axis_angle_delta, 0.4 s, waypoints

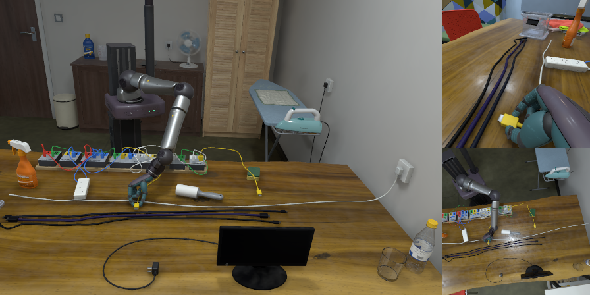R 624 -150 764, 49 -22 -84, -42 -91 0, 6, tips 17 31 124, 16 61 125, 7 44 68, -10 40 60, -21 39 55. Base. Camera 1828 -489 1647, -77 48 -43, 50 87 7

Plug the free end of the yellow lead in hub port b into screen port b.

position: -0.1 -0.1 0.8; rotation: -0.33 0.93 -0.15 0.1; gripper: 0.0; thumb: 0.2 3.4 -1.6; index: 0.5 -3.2 -1.6; middle: 0.0 0.0 -0.3; ring: 0.0 0.1 -0.3; little: 0.0 0.1 -0.2
